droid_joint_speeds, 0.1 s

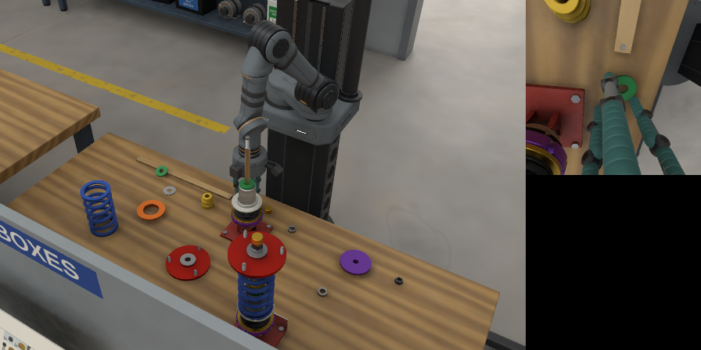R joints -60 81 34 140 0 7 15, 375 44 17, 1 0 -100, -63 -77 0, 49. Torso joints 665. Base. Camera 1411 663 1159, -67 -37 -65, -50 87 2

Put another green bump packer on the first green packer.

[0.10, -0.10, -0.47, 0.10, -0.15, 0.42, -0.06, 0.64, 0.001, 0.000, 0.000, 0.00]
